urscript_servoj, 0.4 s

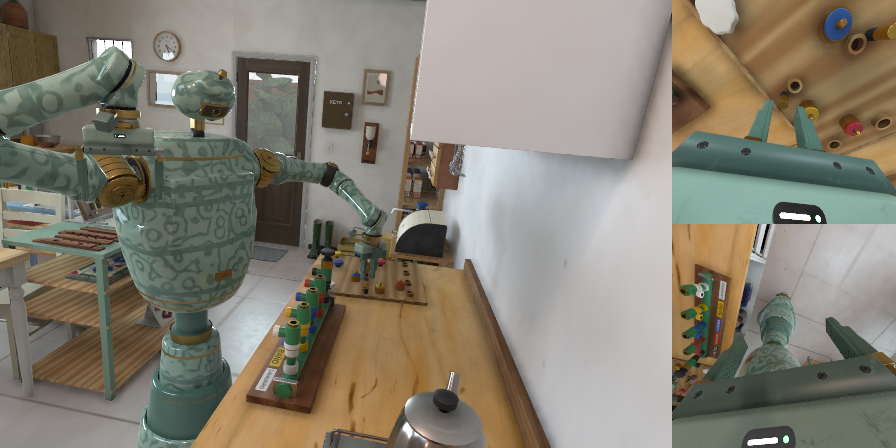R joints 151 75 -103 127 -115 153 -156, 251 -331 442, 0 0 -100, -50 -87 0, 110. L joints 48 83 -68 105 103 -83 -153, 349 471 77, 0 0 -100, 33 94 0, 31. Torso joints 445. Base. Camera 999 -735 619, -53 80 -26, 82 57 8
servoj([2.6306, 1.3146, -1.7897, 2.2120, -2.0061, 2.6759, -2.7247]) # right
rq_move(0) # right
servoj([0.8415, 1.4545, -1.1837, 1.8341, 1.8020, -1.4484, -2.6672]) # left
rq_move(184) # left
set_torso([0.445])
set_base([0.000, 0.000, 0.0000])

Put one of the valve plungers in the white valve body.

servoj([0.8215, 1.4347, -1.1932, 1.8116, 1.7724, -1.4144, -2.6796]) # left
